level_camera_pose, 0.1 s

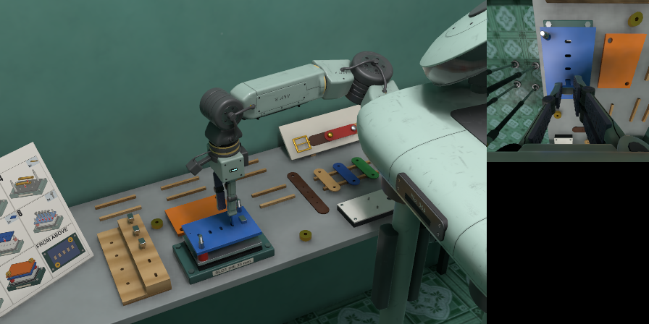R -73 853 1079, 0 100 0, -41 0 91, 19. Base. Camera 1774, -3 57 82, 100 5 0
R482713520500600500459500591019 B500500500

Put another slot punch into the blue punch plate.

R482714520500600500459500591009
